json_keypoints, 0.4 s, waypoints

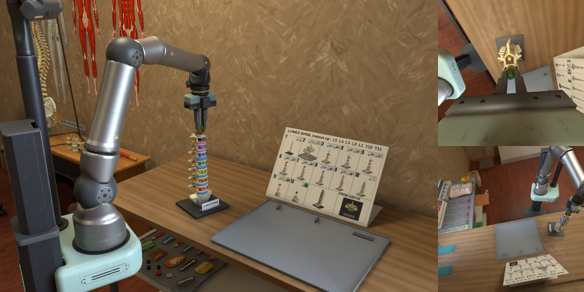R 485 191 333, 0 0 -100, 100 5 0, 15. Base. Camera -198 -1058 754, 49 81 -33, 85 -52 -1
{"arm": {"points": [484.9, 190.5, 453.1, 467.5, 190.1, 333.1, 502.4, 191.8, 333.2]}, "base": [0.0, 0.0, 0.000]}

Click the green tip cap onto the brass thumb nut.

{"arm": {"points": [485.7, 189.9, 453.1, 459.8, 188.8, 333.1, 511.7, 192.0, 333.2]}, "base": [0.0, 0.3, 0.000]}
